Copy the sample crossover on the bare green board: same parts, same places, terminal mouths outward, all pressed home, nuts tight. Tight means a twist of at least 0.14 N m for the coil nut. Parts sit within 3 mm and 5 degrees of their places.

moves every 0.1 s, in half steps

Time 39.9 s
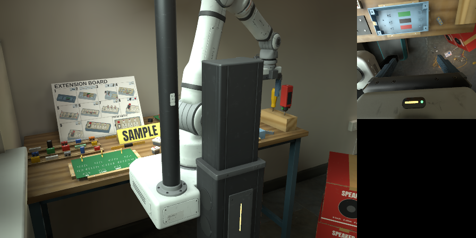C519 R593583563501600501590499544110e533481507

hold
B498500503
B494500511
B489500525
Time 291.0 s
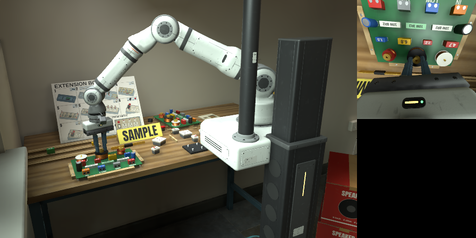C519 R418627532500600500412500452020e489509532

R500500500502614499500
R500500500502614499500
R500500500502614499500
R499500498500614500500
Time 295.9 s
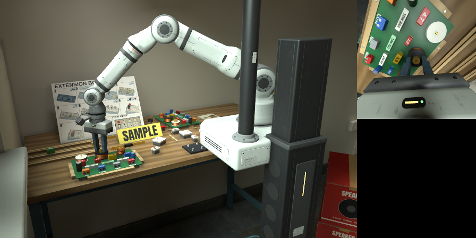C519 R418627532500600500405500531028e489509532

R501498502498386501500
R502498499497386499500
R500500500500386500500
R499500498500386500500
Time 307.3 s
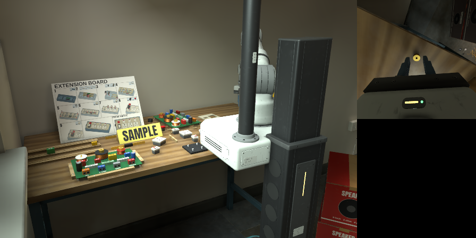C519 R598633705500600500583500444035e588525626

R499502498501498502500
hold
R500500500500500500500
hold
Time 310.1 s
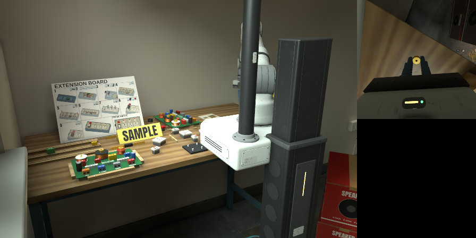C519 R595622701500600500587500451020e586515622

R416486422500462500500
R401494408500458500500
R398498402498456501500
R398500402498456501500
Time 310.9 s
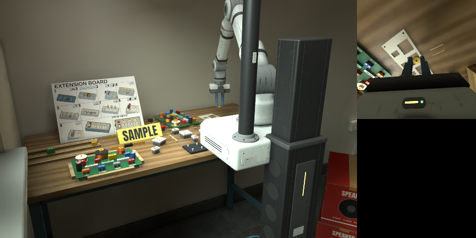C519 R554621664500600500600500510020e564490605

R398500404500456500500
R396500403500456500500
R396500403498454501500
R398498404498454501500
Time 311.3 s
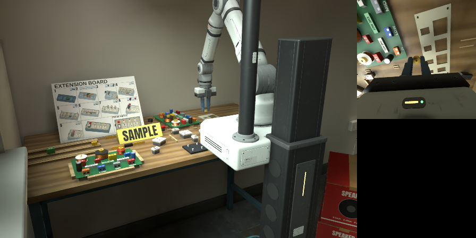C519 R535621646501600500593499537020e551485596

R398498404498456501500
R396500405499456503500
R396500405499456503500
R396500405501456502500
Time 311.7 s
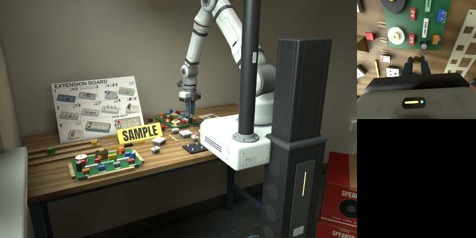C519 R510621624500600500573500568020e538482585

R396498405500456500500
R394500406498456501500
R394500406498456501500
R394500406498456501500
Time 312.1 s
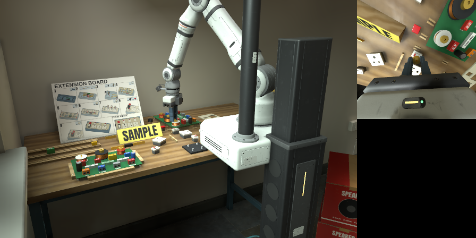C519 R489621604501600500548499588020e525482574

R394498406498454501500
R394500406499456503500
R394500404499456503500
R394500404498456501500
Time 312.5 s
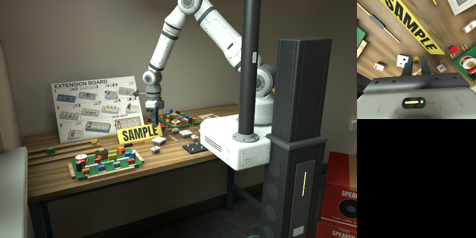C519 R467621584500600500518500598020e514485561

R392500404500456500500
R393502406500456500500
R394500406498456501500
R394500406498456501500
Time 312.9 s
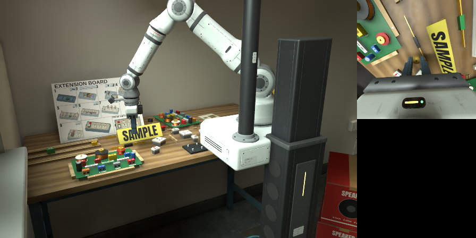C519 R445621564501600500486500599020e503492550

R394500406499456503500
R394500404499454503500
R396500405498456501500
R399500406500458500500
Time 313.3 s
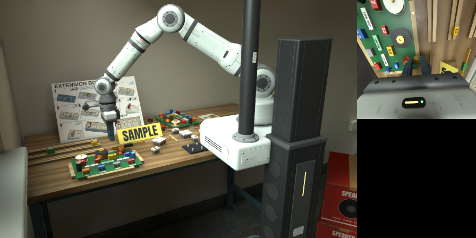C519 R423621544501600500455500589020e494502538

R403500411500458500500
R413502423499462503500
R427506435499470503500
R447514452499478503500
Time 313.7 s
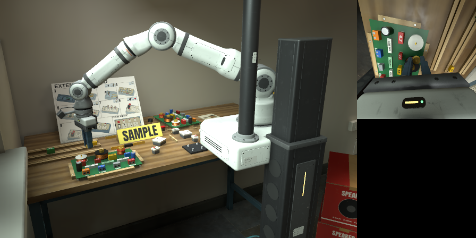C519 R405621528500600500433500574020e485517530

R464520465500486500500
R481520485500492500500
R492516496
R500510500
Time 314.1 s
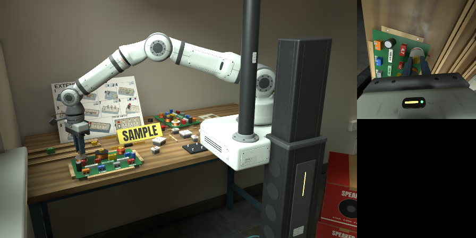C519 R400625523501600500427500569020e482524527

hold
R500502500
hold
hold
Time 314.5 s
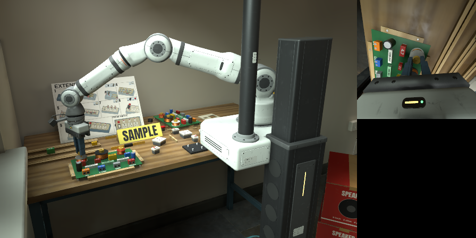C519 R400626523500600500428500569020e482525527

hold
hold
hold
R502500499
hold
hold
R500500500
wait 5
R500500500
R499502503
R499506503
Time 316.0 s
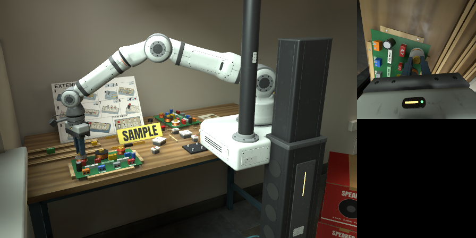C519 R400626523500600500428500569020e482525527

R498508501
R500510500
R500512500
R500510500
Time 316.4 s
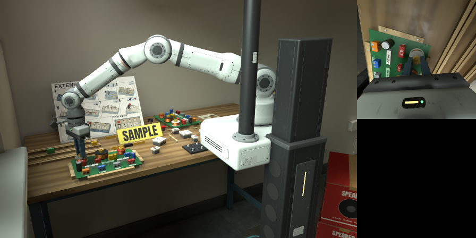C519 R400628523500600500428500569020e482526527

R500510500
R500500500
hold
hold
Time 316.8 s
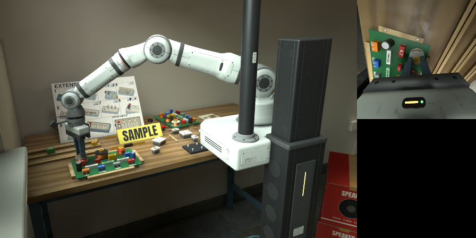C519 R400628523500600500428500569020e482526527

hold
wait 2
R500500500500522500500
R498502501500558500500
R498502501501586502500
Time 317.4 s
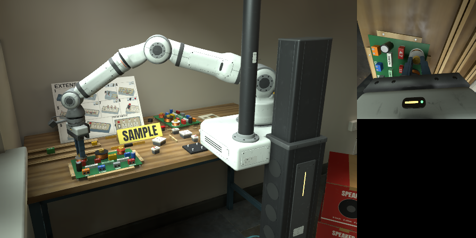C519 R400628523501600500441500581020e482526527

R498502501501596502500
R498502501500598500500
R498502501500598500500
R498502501503598501500
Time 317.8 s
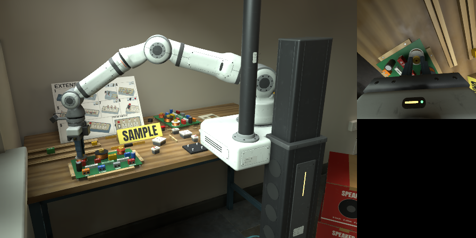C519 R400628523500600500507500600020e482526527

R498502501503598501500
R498502501502596499500
R498500501500596500500
R498502501501598502500
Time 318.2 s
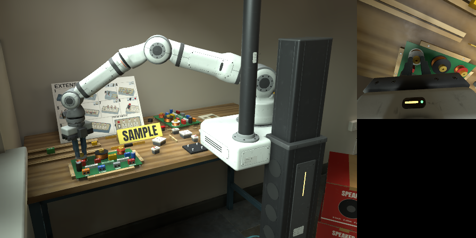C519 R400628523500600500569500572020e482526527

R498502501503594501500
R498500501502570499500
R498502501500546500500
R500502500500536500500
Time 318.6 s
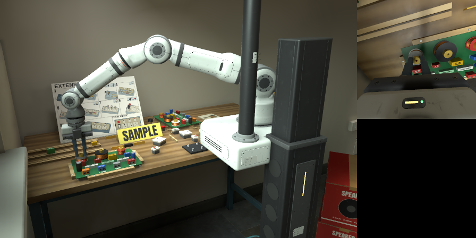C519 R400628523500600500596500528020e482526527

R500502500501534502500
R500500500501532502500
R500502500500530500500
R500502500500536500500
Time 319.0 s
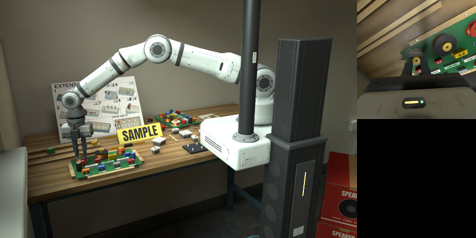C519 R400628523500600500600500504020e482526527

R500502500500560500500
R500502500502584499500
R500502500502596499500
R500502500500596500500
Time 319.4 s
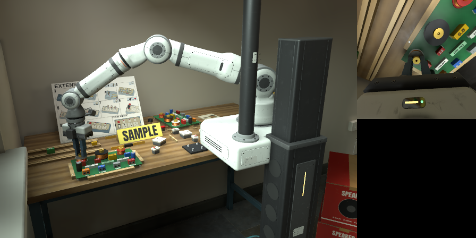C519 R400628523500600500588500452020e482526527

R500502500500596500500
R500502500502598499500
R500502500502586499510
R500502500500550500508
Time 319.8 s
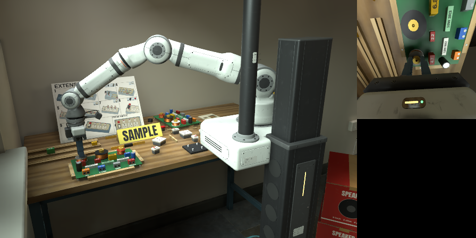C519 R400628523500600500539500408023e482526527

R500502500501518502500
hold
R500498500
hold
hold
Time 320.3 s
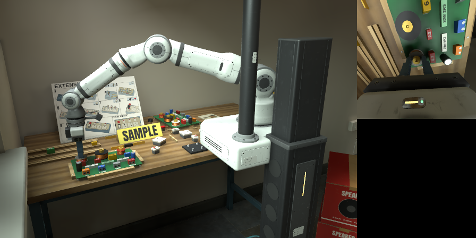C519 R400628523500600500532500405028e482526527

hold
hold
R500500500499454498500
R500498500499408498500
R500498500498386501500
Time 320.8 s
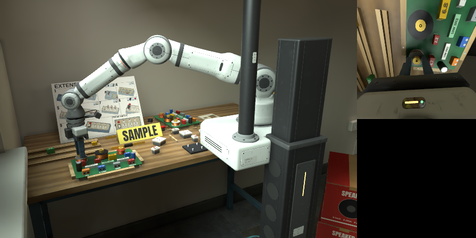C519 R399628523500600500567500426028e482526527

R500498500498386501500
R500500500500386500500
R500500500500386500500
R499498498498386501500
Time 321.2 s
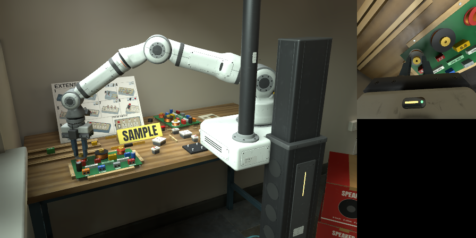C519 R399628523500600500600500499028e482526527

R500498500497386499500
R500500500499386498500
R500500500500386500500
R500498500500386500500
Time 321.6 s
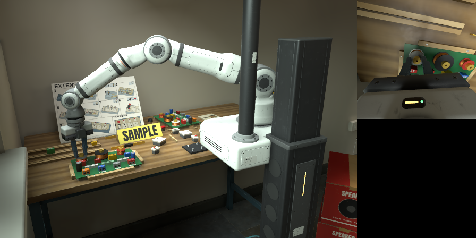C519 R399628523500600500569500573028e482526527

R502498499500386500500
R500500500497386499500
R500500500497386499500
R501500502500386500500
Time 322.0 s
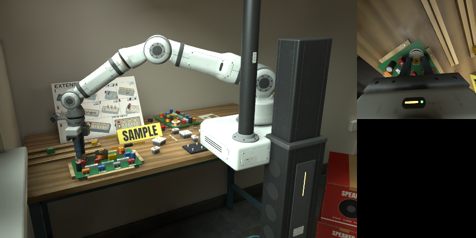C519 R399628523500600500494500600028e482526527

R500498500500386500500
R500498500500386500500
R500500500498386501500
R500500500498386501500
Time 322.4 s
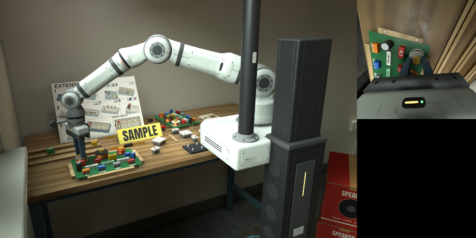C519 R399628523500600500422500563028e482526527

R500498500500386500500
R500498500500386500500
R500498500500384500500
R500500500500386500500
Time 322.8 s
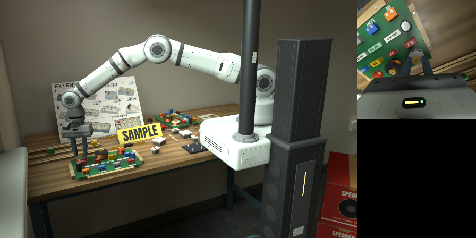C519 R399628524500600500401500486028e482526527

R502500499499386498500
R502500499499386498500
R500498500498386501500
R500498500498386501500
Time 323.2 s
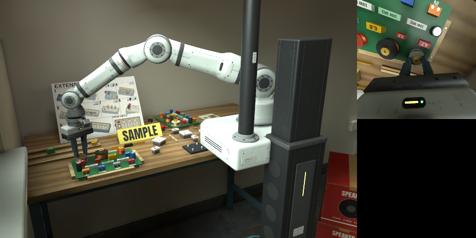C519 R399628523500600500443500418028e482526527

R500500500498394501500
R500500500500430500500
R500500500
hold
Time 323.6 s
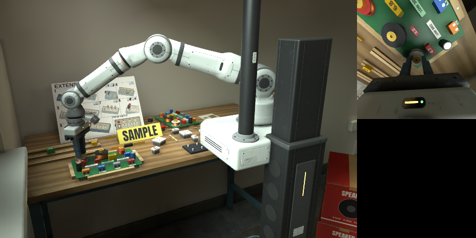C519 R399628523500600500481500402028e482526527

R500500500500500500472
hold
hold
hold
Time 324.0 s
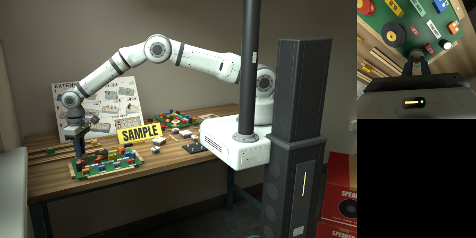C519 R399628523500600500481500402020e482526527

hold
hold
R500500500500546500500
R500500500500592500500
R500500500500614500500
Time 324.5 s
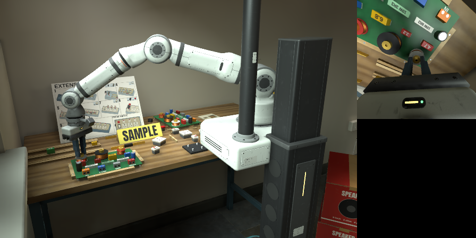C519 R399628523500600500443500418020e482526527

R500500500500614500500
R500500500502614499500
R500500500502614499500
R499500498502614499500
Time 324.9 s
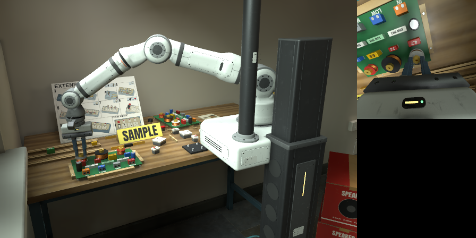C519 R400628524500600500401500486020e482526527

R499500498502614499500
R499500498502614499500
R499500498501614502500
R499500498501614502500
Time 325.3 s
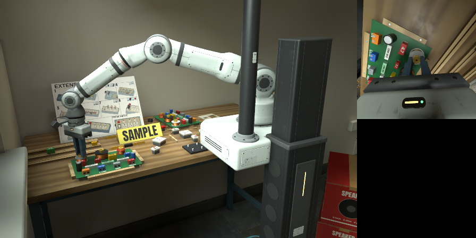C519 R400628524500600500422500563020e482526527

R497500499500614500500
R497500499500614500500
R497500499501614502500
R498500501501614502500
